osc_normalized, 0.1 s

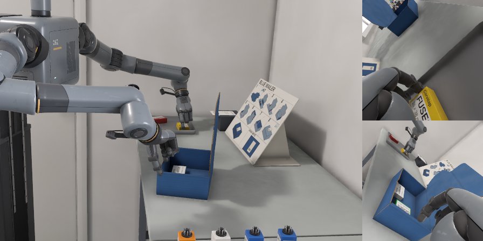R 529 -234 148, 21 22 -95, 17 95 26, 32, tips 16 13 123, 26 79 125, 6 44 75, -13 40 67. L 449 590 23, 14 6 -99, -36 93 0, 49, tips 16 -2 123, 28 -90 125, 6 -44 69, -13 -40 61. Base. Camera 757 -1373 600, -16 95 -27, 98 18 5

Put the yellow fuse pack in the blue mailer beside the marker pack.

[0.000, 0.000, 0.000, 0.000, 0.000, 0.000, 0.34, 0.000, 0.000, 0.000, 0.000, 0.000, 0.000, 0.000, 0.000, 0.000, 0.000, 0.000, 0.000, -0.002, 0.002, 0.033, 0.000, 0.000, 0.000, 0.29, 0.000, 0.000, 0.000, 0.000, 0.000, 0.000, 0.000, 0.000, -0.009, 0.000, -0.003, -0.009, 0.000, 0.000, 0.000]
